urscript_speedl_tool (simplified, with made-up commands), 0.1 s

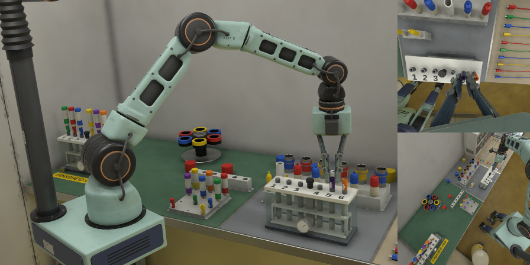R 310 597 1332, 1 100 -1, 98 -1 -21, 11. Base. Camera 1640, -2 32 95, 100 7 0

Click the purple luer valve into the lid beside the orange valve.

speedl(in_tool([0.000, 0.000, 0.000, 0.00, 0.00, 0.00]), a=5)
rq_move(255)
set_base([0.000, 0.000, 0.00])
